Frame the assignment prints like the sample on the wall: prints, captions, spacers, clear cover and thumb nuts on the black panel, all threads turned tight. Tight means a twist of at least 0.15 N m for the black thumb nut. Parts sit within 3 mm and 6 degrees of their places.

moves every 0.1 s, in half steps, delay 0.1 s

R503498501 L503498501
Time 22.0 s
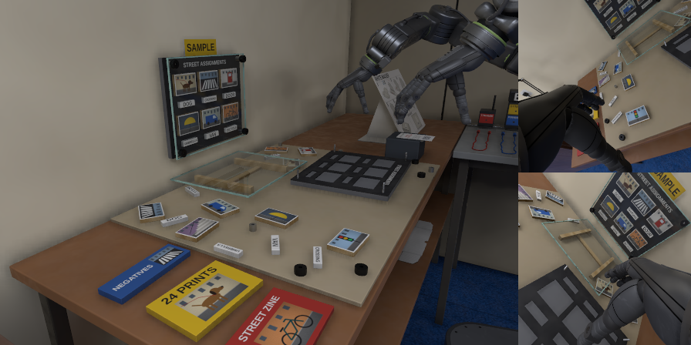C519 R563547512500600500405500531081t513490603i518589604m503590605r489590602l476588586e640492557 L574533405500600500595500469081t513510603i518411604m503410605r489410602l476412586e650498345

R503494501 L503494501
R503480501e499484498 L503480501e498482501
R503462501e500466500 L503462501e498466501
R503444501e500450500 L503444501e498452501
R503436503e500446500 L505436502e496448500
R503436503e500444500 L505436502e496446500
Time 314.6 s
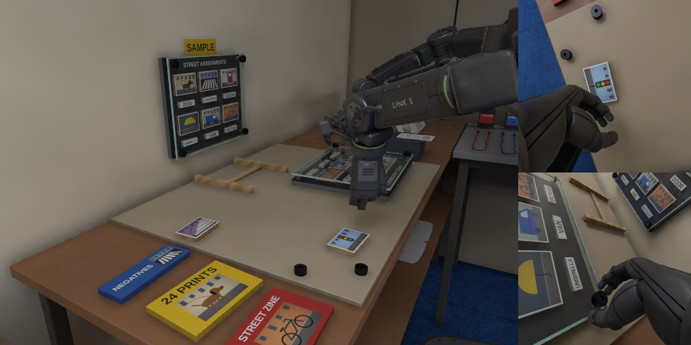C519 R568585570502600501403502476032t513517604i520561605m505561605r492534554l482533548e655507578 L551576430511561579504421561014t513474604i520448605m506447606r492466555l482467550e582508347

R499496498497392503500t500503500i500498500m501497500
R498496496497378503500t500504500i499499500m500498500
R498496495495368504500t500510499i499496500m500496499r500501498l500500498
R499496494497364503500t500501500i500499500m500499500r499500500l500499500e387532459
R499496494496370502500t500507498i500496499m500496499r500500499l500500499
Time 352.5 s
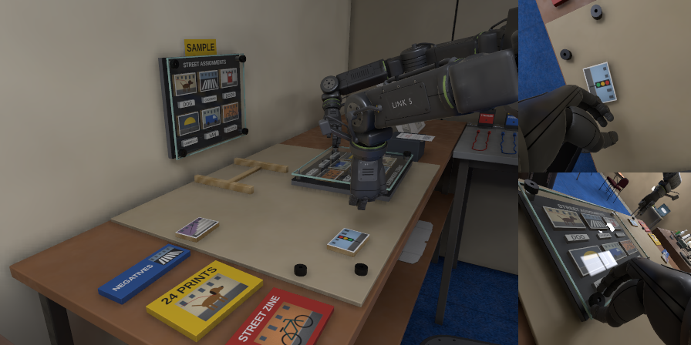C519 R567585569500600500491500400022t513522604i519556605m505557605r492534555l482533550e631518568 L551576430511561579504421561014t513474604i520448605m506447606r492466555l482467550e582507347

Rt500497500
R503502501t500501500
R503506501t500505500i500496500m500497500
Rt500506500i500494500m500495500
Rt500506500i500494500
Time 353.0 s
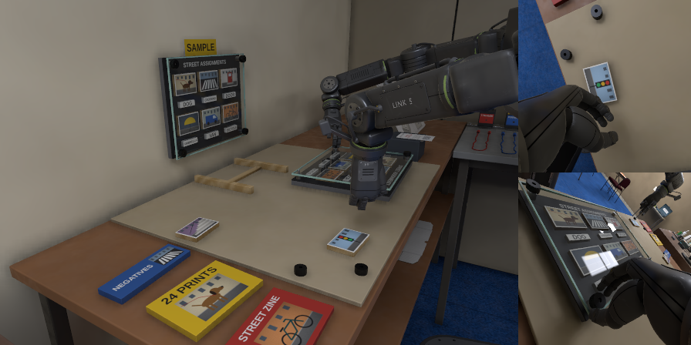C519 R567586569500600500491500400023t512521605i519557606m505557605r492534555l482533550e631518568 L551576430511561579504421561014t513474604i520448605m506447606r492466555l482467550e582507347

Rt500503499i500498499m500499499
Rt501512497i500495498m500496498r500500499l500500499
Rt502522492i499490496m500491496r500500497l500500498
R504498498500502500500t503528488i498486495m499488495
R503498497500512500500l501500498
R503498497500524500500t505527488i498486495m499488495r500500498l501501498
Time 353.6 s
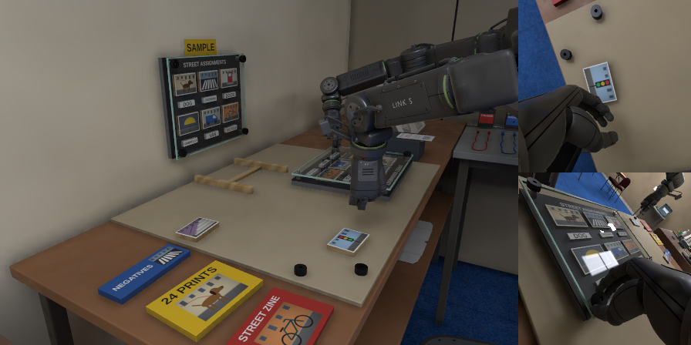C519 R567587570500600500491500400013t511526604i520552605m505552604r492534553l482533548e631518568 L551576430511561579504421561014t513474604i520448605m506447606r492466555l482467550e582507347

R503498497500546500500t505519493i499489497m500492497r500500498e538486522
R503498497500566500500t506518493i499491497r500500498l500500498
R504498498500580500500i498491497r500500498l500500498
R504498498500586500500t505513496i498495498m501495498r500500498
R504498498499586503500r500500498l500500498
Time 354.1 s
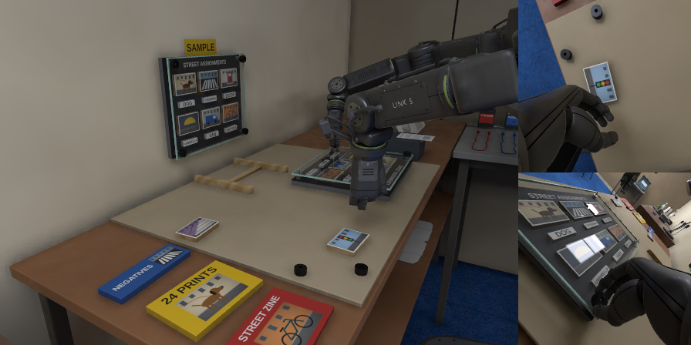C519 R567587569501600501454501411013t509526604i521551605m504553604r492534550l482534545e643515574 L551576430511561579504421561014t513474604i520448605m506447606r492466555l482467550e582508347

R501498497499586503500t507513496i498495498m500493497r500501498
R501498497499588503500t508515496i498494499m500491497l500501498e551470516
R500498500501584502500t509517494i498493498m499490496
R500498500499562503500t511519493m499488495r499501499
Rt512517494m499489495
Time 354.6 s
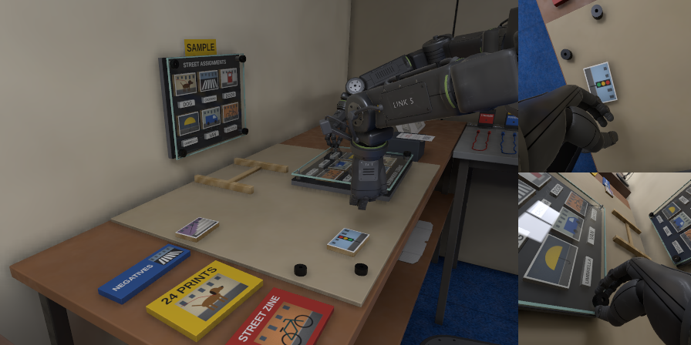C519 R568587569501600501412501452012t507527603i521549605m505554605r492535548l482535543e653510577 L551576430511561579504421561014t513474604i520448605m506447606r492466555l482467550e582507347

Rt513516495i498495498m500490496
Rt514515495i498496498r500501500
Rt514514496m500491497
Rt513512496i498497499m500493497
Rt506506499i499498500m500496499
Rt499500500i500499500m500499500r500499500
Rt500499500i500501500m500501500
R499498503t500499500i500502500
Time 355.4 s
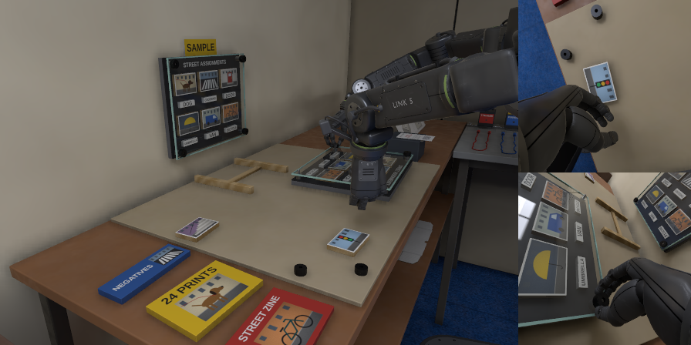C519 R567587569500600500408500460014t506525604i521549605m505555605r492535547l482535543e654509577 L551576430511561579504421561014t513474604i520448605m506447606r492466555l482467550e582507347

Rt501498500i500503500m500502500
Rt501498500i500503500m500503500
Rt501497500i500504500
Rm500501500
Rt502498500i500503500r500500502l500500501
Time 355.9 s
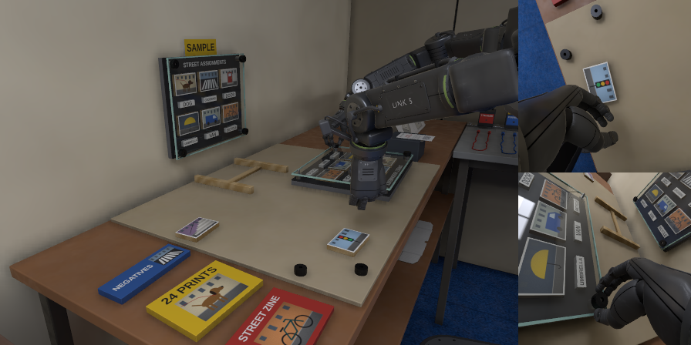C519 R567586569500600500408500461022t507522604i521555605m506558605r492535547l482535543e654509577 L551576430511561579504421561014t513474604i520448605m506447606r492466555l482467550e582507347

Rt503498500i499503500r500499503l500499503
Rt504499500l501498504
Rt503499501r500499505l500499504
Rt503500501
Rm500501500r500500503l500500502
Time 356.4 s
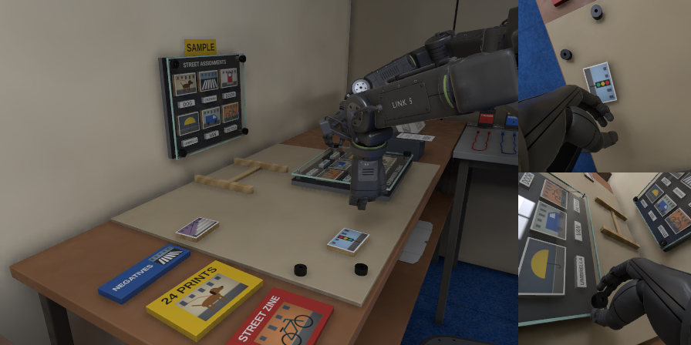C519 R567587569500600500408500461026t511520604i520558605m505558605r492534553l482533547e654509577 L551576430511561579504421561014t513474604i520448605m506447606r492466555l482467550e582507347

Rr500500502
Rl500500501
Rl500500501
Rr500500501
R500498500t500504500i500499500m500497500l501500501
Rt500506500i500496500m500495500
Rm500495500
Rt500504500i500496501m500495500
Rt500502499i500501500m500499500
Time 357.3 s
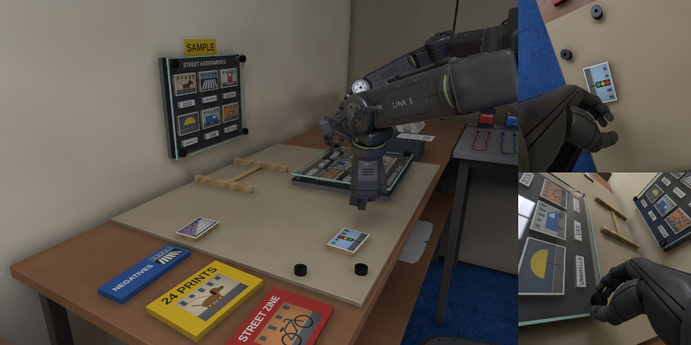C519 R567586569500600500408500461018t513524605i520555605m506554605r492534556l482533550e654509577 L551576430511561579504421561014t513474604i520448605m506447606r492466555l482467550e582507347

Rt501513496i499496499m499495498r500500499l500500499
R501498497500502500500t502522492i498492497m499491496r500500497l500500498
R501498497500512500500t502524491i499491497m499490495
R501498497500524500500t502523491i499491497m500490495l500500498
R502498499500540500500t502523491i499491497m500489495r500500498l501500498
R502498499500554500500r500500498e507486501
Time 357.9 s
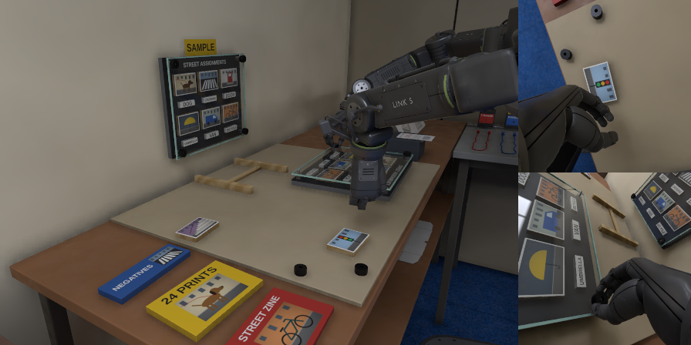C519 R567587569501600500405501468013t513527604i520552605m505553605r492534553l482533547e654508578 L551576430511561579504421561014t513474604i520448605m506447606r492466555l482467550e582507347

R501498497500562500500t502519493i499494498m500490496r500500498l500500498
R501498497500566500500t503514496i499496499m500492497r500500498l500500498
R502498499500568500500t505513496i499497499m499492497r500500498
R500498500501570502500t507512497i499498500m499492498r500500498l500501498
R500498500501572502500t508513496i499498499m499490496r500501498
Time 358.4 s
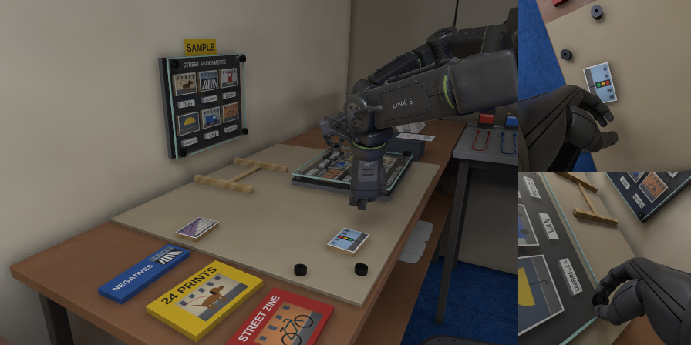C519 R567587569502600500401502510014t508527604i520552604m506555605r492533550l482533545e655507578 L551576430511561579504421561014t513474604i520448605m506447606r492466555l482467550e582507347

R500498500502574504500t508514496i499496499
R499498503502574504500t509514496m499489496l500501499
R501498502499570503500t510513496r500501499e466506493
R499496498499550503500t511513496i498494498m499491497
R500496496500530500500t511512496m500493497
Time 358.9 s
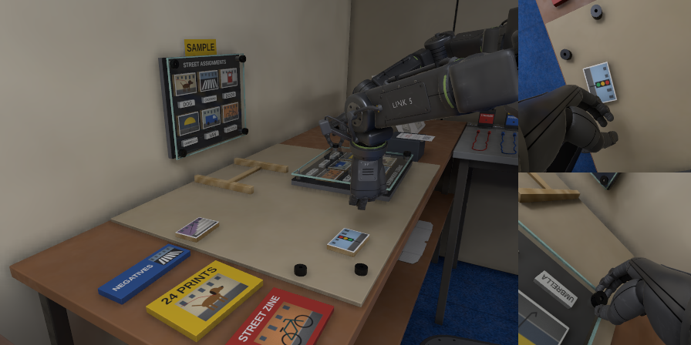C519 R567587569500600500417500556013t508528604i520553605m505553605r492535548l482535543e652510577 L551576430511561579504421561014t513474604i520448605m506447606r492466555l482467550e582508347

Rt511511497i498495499m500495498r499501499
R500498496500504500500m500496498
Rt511510497i499496498
Rr500501500
Rt510509498m500496499
Rt505504500i499498500m500498500 L499500492496514502500t500506500i500494500m500494500
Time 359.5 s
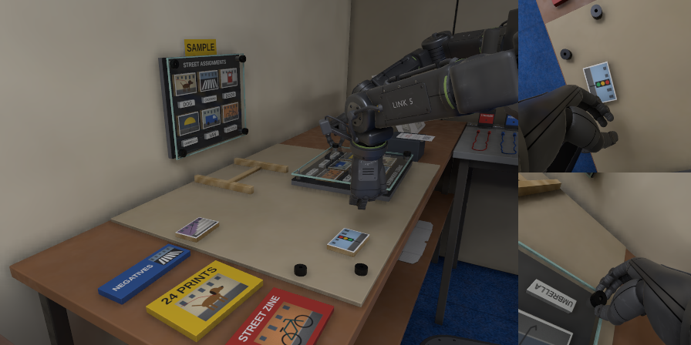C519 R567587569500600500422500563013t508527604i520554605m505552604r491536547l482535543e651510577 L551576430511561579504421561014t513474604i520448605m506447606r492466555l482467550e582508347

Rt500500501i500500501m500500501r500499500 L494500483488540503500t500508500i500491500m500492500e483486516
Rt500499500i500501501m500501500 L491498475483566506500e478484523
Rt501498499i500501500m500502499 L491498471478580510500t500504500
Rt502498499i500502499m500502499 L491500471479586512500
Rt502497500i500503500m500503500 L491500471478588514500
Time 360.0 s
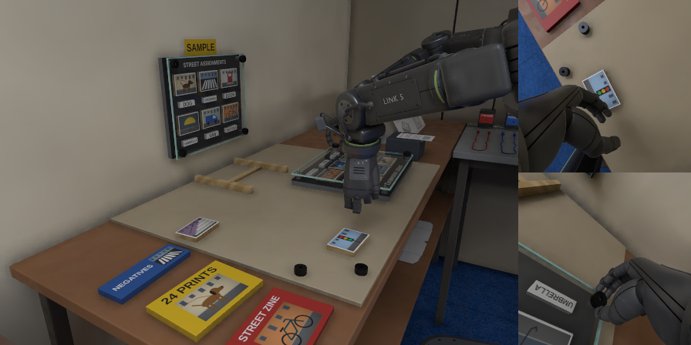C519 R567586569500600500422500563017t506525604i520555605m505554605r492535547l482535543e651509577 L550576426534568565528427562030t513482604i520439605m506439606r492466555l482467550e579506350

R501488497t501496500i500503500m500504500e497502499 L493500470481588517500e483480521
R501470497t500497500m500504500 L493500470482588519500e489476514
R502450499t501497500m500502500r500500501l500500501 L496500471486588522500e494480507
R502436499t503499500r500500503l500499503 L498500470488588523500e502488499
R502440499t504499501r500499506 L498500470491588524500
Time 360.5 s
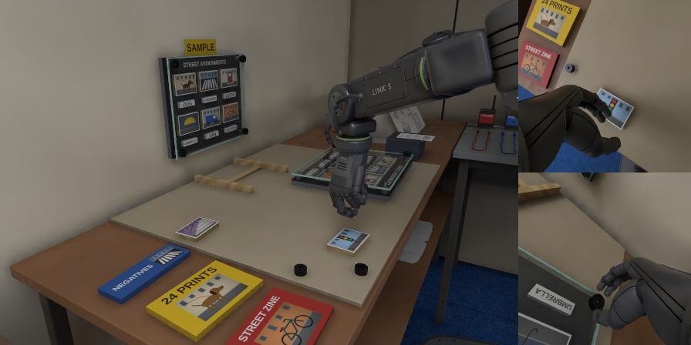C519 R567582569500600500422500563025t508521604i520558605m505559605r492535548l482535543e653508577 L549577419554580527570440539031t513482604i520439605m506439606r492466555l482467550e577502352

Rl501498504 L498502470494588525500
R502480499r500500503l500500503 L499502470498588525500
Rt501500500r500500502 L499504470501588526500
Rr500500502l500500501 L501504467505588526500
Rl500500501 L502504466507586525500
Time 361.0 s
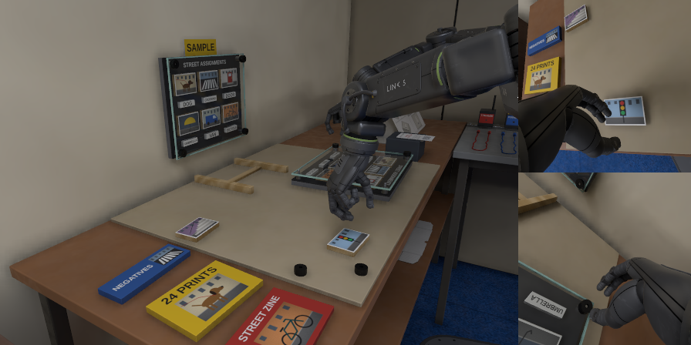C519 R567576569500600500422500563026t512520605i520558605m505559605r492534554l482534548e654506578 L548578412544589493589455490031t513482604i520439605m506439606r492466555l482467550e582503346

L502504466511586524500
Rr500500501l500500501 L502506464512586523500
L502506464516588521500
Rl501499501 L501508462518588520500
L501508462521588517500
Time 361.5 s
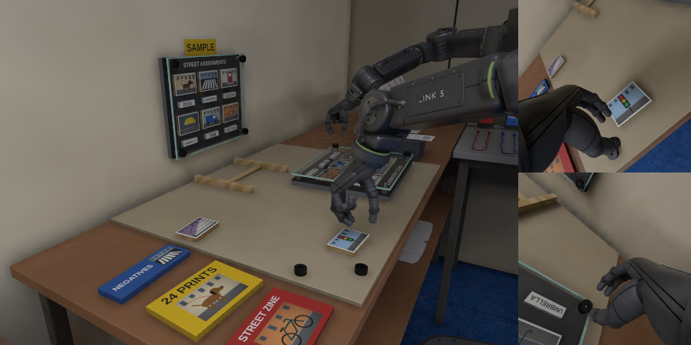C519 R567575569500600500422500563026t512520604i520558605m505559605r492534555l482534549e654506578 L547579404521596481571472436031t513482604i520439605m506439606r492466555l482467550e594506337

L500510461522588514500
L499512459523588512500
L497516460524588509500
L496522462525586506500
L495532465526582504500
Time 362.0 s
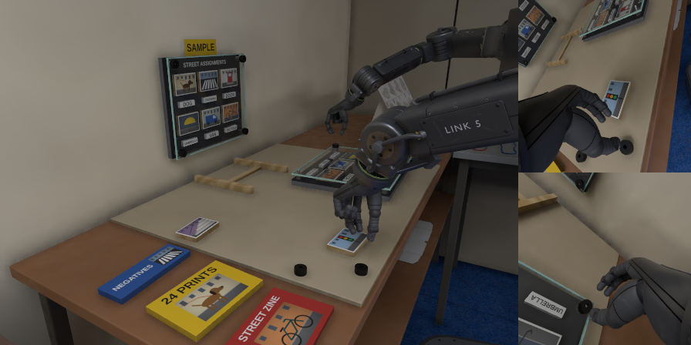C519 R567575569500600500422500563026t512520604i520558605m505559605r492534555l482533550e654506577 L546582396503599489522488403031t513482604i520439605m506439606r492466555l482467550e599508334

L497532473523566503500
L499522483516542502500
hold
hold
hold
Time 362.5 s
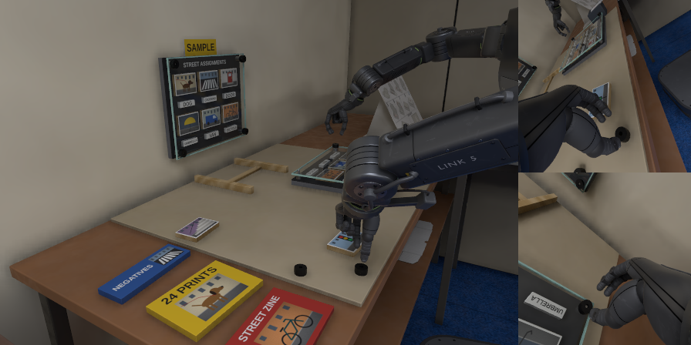C519 R567575569500600500422500563026t512520604i520558605m505559605r492534555l482533550e654506578 L545587392500600501487501401031t513482604i520439605m506439606r492466555l482467550e596509336

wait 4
L502500499
hold
hold
hold
L502522499498500501500e484500509
L504544498e476504515
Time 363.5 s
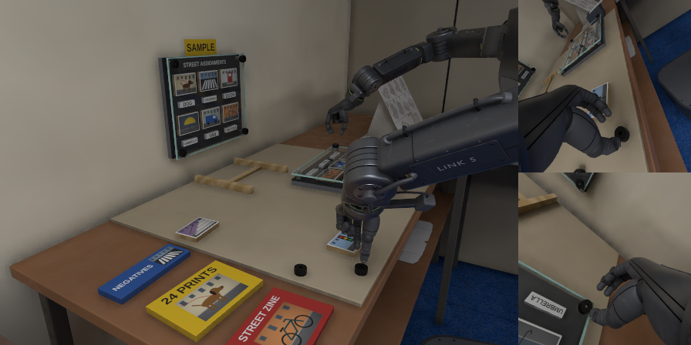C519 R567575569500600500422500563026t512520604i520558605m505559605r492534555l482533550e654506578 L545588392500600500486500401031t513482604i520439605m506439606r492466555l482467550e595509336

L502548499
L502540499
L502522499
hold
hold
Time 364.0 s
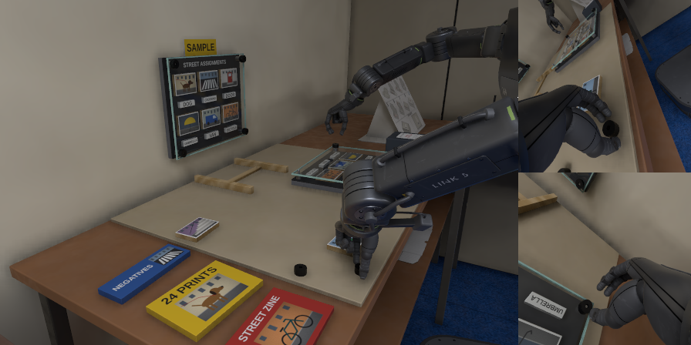C519 R567575569500600500422500563026t512520604i520558605m505559605r492534555l482533550e654506577 L546595392500600500486500401031t513482604i520439605m506439606r492466555l482467550e592510338

Lt500497500i500502500m500504500
Lt500492500i500508500m500506500
Lt500495500i500510500
Lt500496500i500504500m500506499
Lt500497500i500504500m500505500
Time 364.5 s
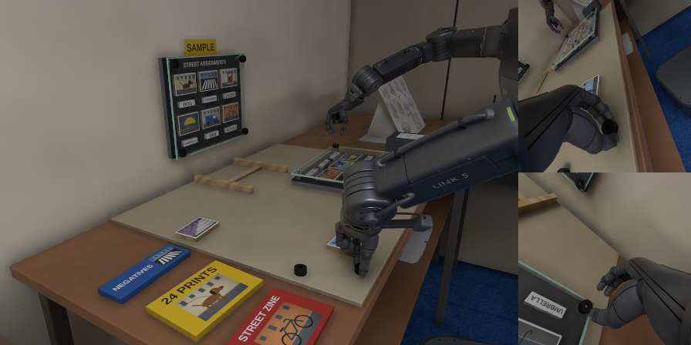C519 R567575569500600500422500563026t512520604i520558605m505559605r492534555l482533550e654506578 L545595392500600500486500401018t513477604i520447605m506445605r492466555l482467550e592510338

Lt500500499i499501500m499501500
Lt500495499i499503500m499502499r500500499l500500499
Lt501490498i499504499m499504498r500500497l500500498
L502496499t501490498m500504498l501500498
L502482499t500493498m500503498l501500498
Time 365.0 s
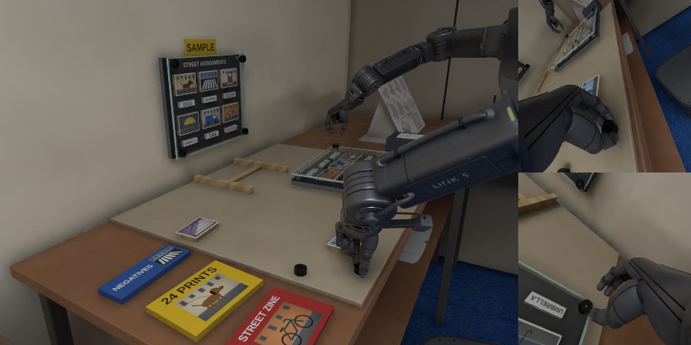C519 R567575569500600500422500563026t512520604i520558605m505559605r492534555l482533550e654506578 L546595392500600500486500401015t513475604i520448605m505447605r492466553l482467549e592510338

L504464505t500492498i500505499m500505499r500500498l501499498
L514448527500498500500m500505499r500500498
L526440554500494500500r500500498l500500498
L538440586500490500500
L547448606500486500500r500500498l500500498
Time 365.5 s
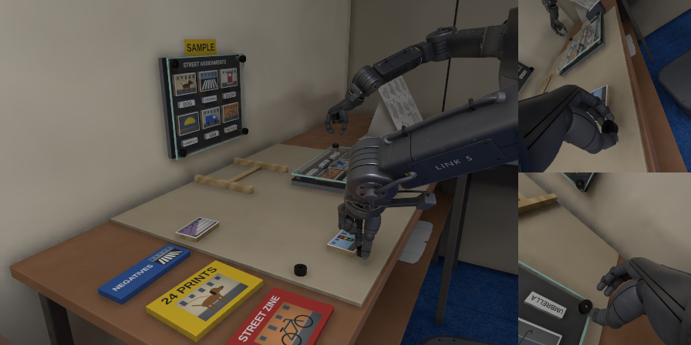C519 R567575569500600500422500563026t512520604i520558605m505559605r492534555l482533550e654506578 L549586399500600499489499401015t512475604i520449606m505447606r492466551l482467546e595508336

L553456619500486500500
L556462624500484500500e464488523
L556468626502484499500t501490498m500505498r500499498l500499499e451484533
L559472627502484499500t501489497i499505498m500506497l500499499e441480544
L559474627502484499500t502488496l500499499e431482557
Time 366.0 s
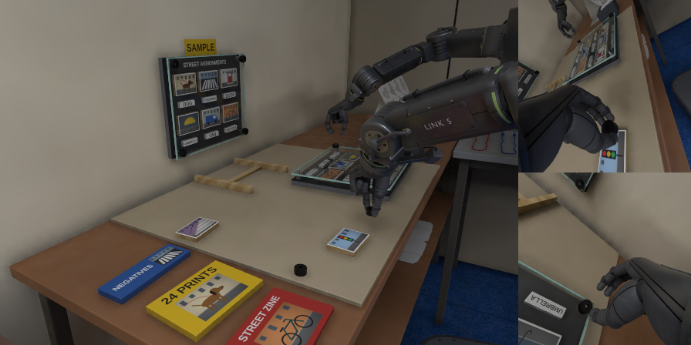C519 R567575569500600500422500563026t512520604i520558605m505559605r492534555l482533550e654506577 L559579424500600498500498400015t512475604i520449605m505447606r492465548l482466544e588506341

L560476629502484499500r500499499l500499499e424484569
L560480629502484499500e420490580
L560484629504484500500t501489497r500499499
L560488629504484500500
L557490628503484501500
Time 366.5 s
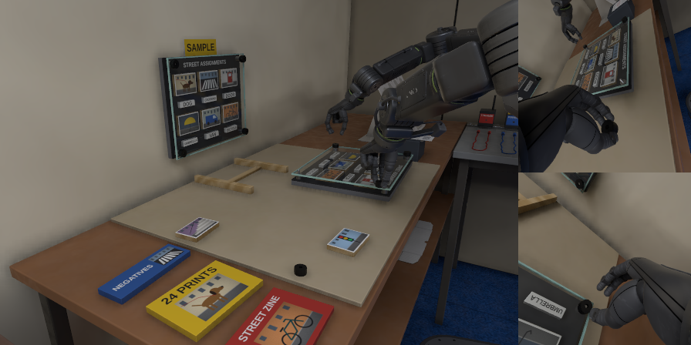C519 R567575569500600500422500563026t512520604i520558605m505559605r492534555l482533550e654506577 L570575450500600498510498401015t513475604i520449605m506447605r492464547l482465543e573505357

L554496620502484499500
L548502608502484499500e449538615
L539512588502486499500e463540593
L530518563e476534574
L519514538503494501500
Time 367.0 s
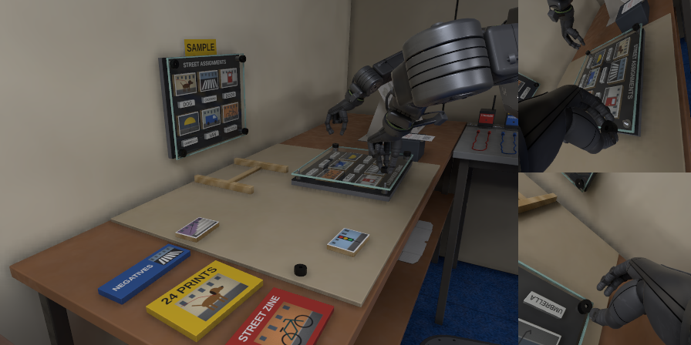C519 R567576569500600500422500563026t512520604i520558605m505559605r492534555l482533550e654506578 L580576471500600499519498402014t513475604i520450605m506447605r492464547l482465543e563512378

L510508517t501491498i499504499
Lt501493498i499503499m500505498
hold
Lt500492498
Lm499504499
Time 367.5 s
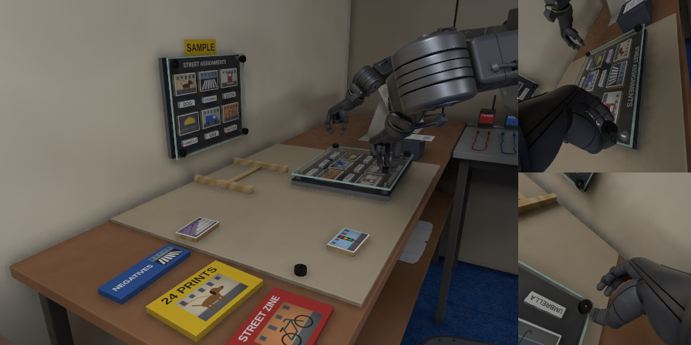C519 R567575569500600500422500563026t512520604i520558605m505559605r492534555l482533550e654506578 L581577473500600499521499402014t513475604i520450605m506447605r492464547l482465543e562514381

L501510497
L502526495
L502536495
L502534495
L501526497
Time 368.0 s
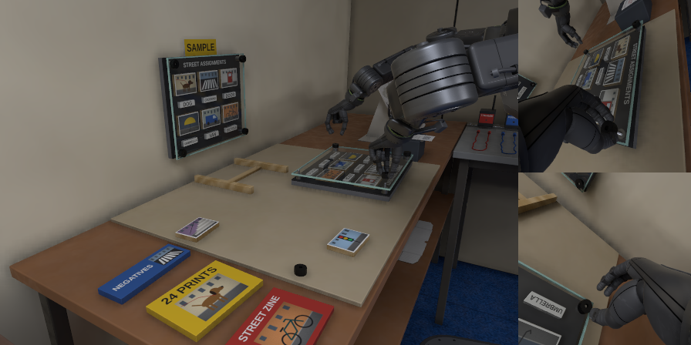C519 R567576569500600500422500563026t512520604i520558605m505559605r492534555l482533550e654506578 L581582473500600500521500402014t513475604i520449605m505447606r492464547l482465543e563517381

L501520497
L501516497
L503514497
L503512497
Lt500490497m500505498
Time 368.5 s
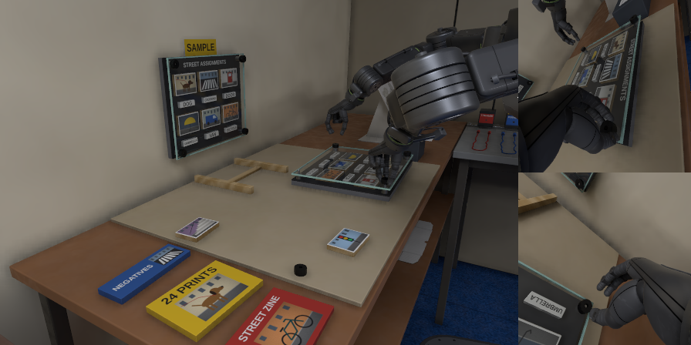C519 R567575569500600500422500563026t512520604i520558605m505559605r492534555l482533550e654506578 L581585473500600500521500402014t512475604i520450605m505447605r492464547l482465543e563519381

Lt500489497i499503499m500506498
Li499504499
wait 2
L501500497
L501496497
L502496499
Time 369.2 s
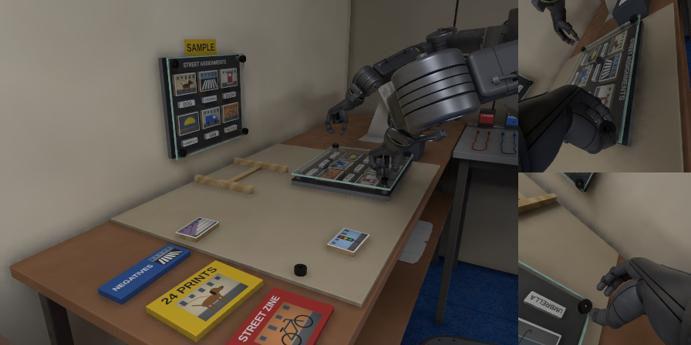C519 R567576569500600500422500563026t512520604i520558605m505559605r492534555l482533550e654506578 L581585473500600500521500402014t512475604i520450605m505447605r492464547l482465543e563519381

L504498500
L504504500
L504508500t500492498i500502499m500505498
L502512499
L501514497t501491498
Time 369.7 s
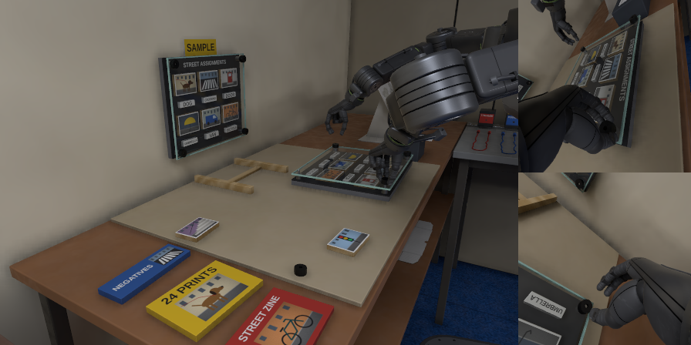C519 R567576569500600500422500563026t512520604i520558605m505559605r492534555l482533550e654506578 L581585473500600500521500402014t512475604i520450605m505447605r492464547l482465543e563520382

L501510497t501493498
hold
Lt501492498m500507498
Lt501491498i499503500
Lt501490497i499504499m500508497
hold
L501502497
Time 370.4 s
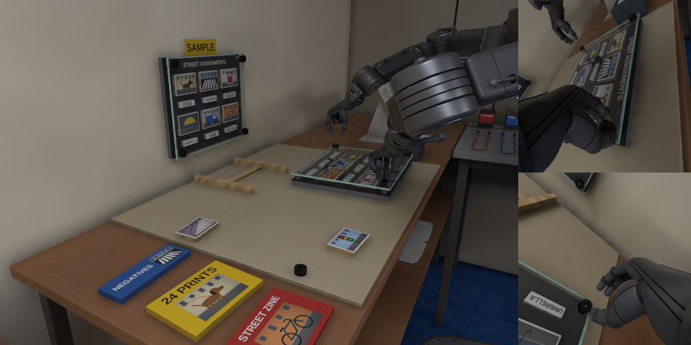C519 R567576569500600500422500563026t512520604i520558605m505559605r492534555l482533550e654506578 L581587473500600500521500402013t512474604i520450605m505447605r492464547l482465543e563521382

L501496497
L501494497
L497496499
L497500499t501491498i500502500m500507498
L497506499t501493499i500501500m500506498
L499510498t500492498i499502499
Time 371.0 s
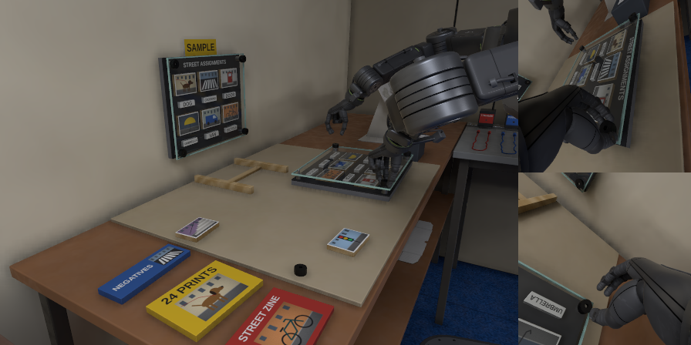C519 R567575569500600500422500563026t512520604i520558605m505559605r492534555l482533550e654506578 L581586473500600500521500402014t513475604i520450605m505447605r492464547l482465543e563520382

L499514498t500490498
L499514498t500489497i499503499m500506498e500502504
hold
hold
hold
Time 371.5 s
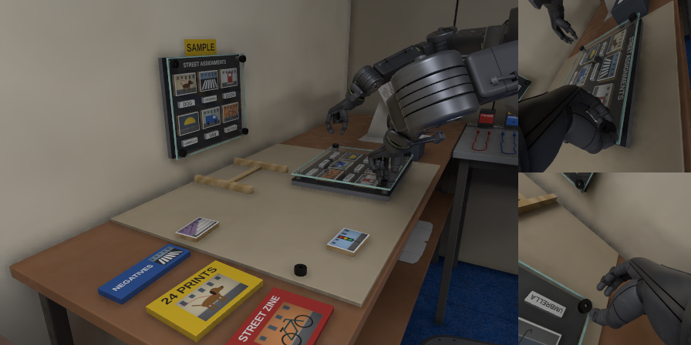C519 R567575569500600500422500563026t512520604i520558605m505559605r492534555l482533550e654506577 L581587473500600500521500402014t512475604i519450605m506448605r492464547l482465543e563520382

Lt501489497i500504499m499506498
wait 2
L499504498
L499496498
L497494499
L496496500
L496502500
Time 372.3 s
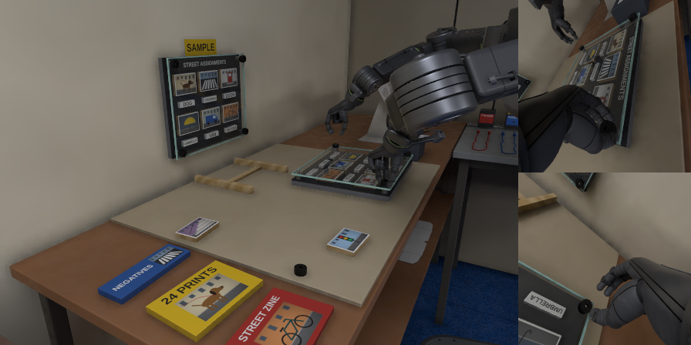C519 R567576569500600500422500563026t512520604i520558605m505559605r492534555l482533550e654506577 L581586473500600499521499402014t513475604i520451605m505448605r492464547l482465543e563520382

L496508500
L496512500
L496516500
hold
hold
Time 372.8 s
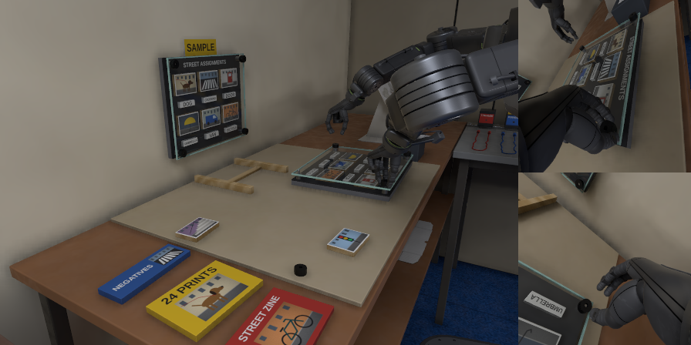C519 R567575569500600500422500563026t512520604i520558605m505559605r492534555l482533550e654506577 L580587473500600500521500402013t514476604i520451605m505449605r492464547l482465543e563520382

hold
L497504499
L497496497
L494496501
hold
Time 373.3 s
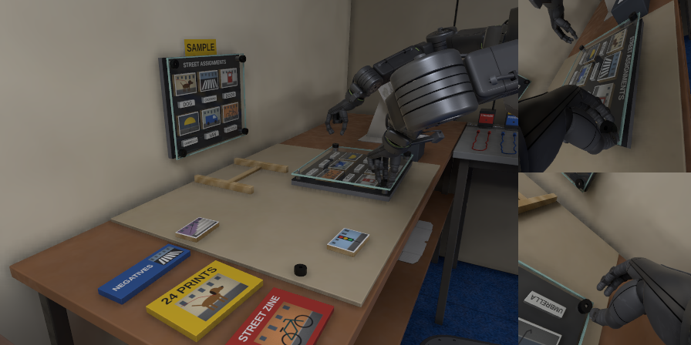C519 R567576569500600500422500563026t512520604i520558605m505559605r492534555l482533550e654506577 L580586474500600499521499402014t514476604i520451605m505449605r492464547l482465543e563520382

L494502501
L494508501
L494512501
L496514500
L496516500
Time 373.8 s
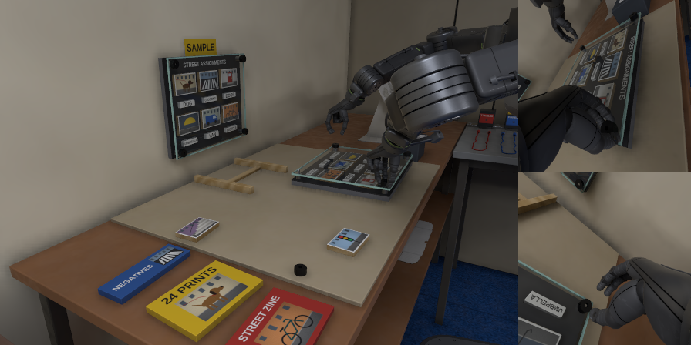C519 R567575569500600500422500563026t512520604i520558605m505559605r492534555l482533550e654506577 L580587474500600500521499402014t515477604i520451605m505450604r492464547l482465543e563520382

hold
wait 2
L499506494
L506500489t499490498i499502499m500503499
Lt500497500i500501500m500501500
L505500491t500502500i500501500m500501500
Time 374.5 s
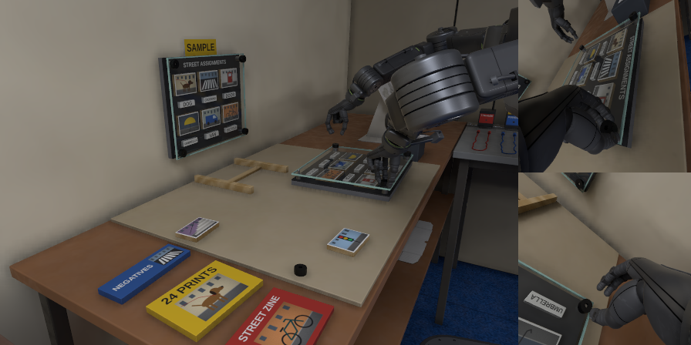C519 R567576569500600499422500563026t512520604i520558605m505559605r492534555l482533550e654506577 L580587473500600499521499402014t515475604i520450605m505448605r492464547l482465543e563520382

L506500493t500503500i500500499m500500499
Lt500504500i500499499m500500499
Lt500504500i500498499m500499499
Li500498500m500498499
Lt500501500
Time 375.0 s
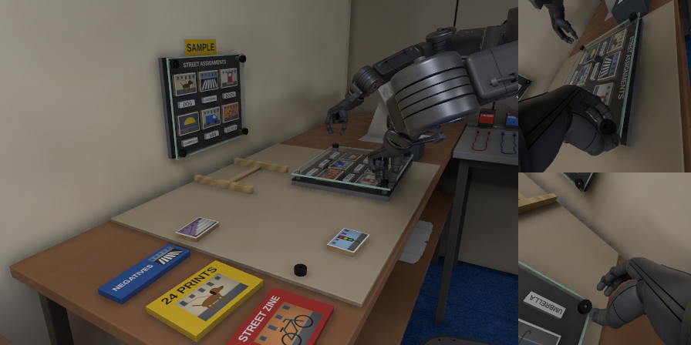C519 R567575569500600500422500563026t512520604i520558605m505559605r492534555l482533550e654506578 L581587473500600500521500402021t515480604i521447604m505445605r492464547l482465543e563520381

Li499499500
L501496497t500499500
L501492497m500501500
Li500501500
Lm500502500
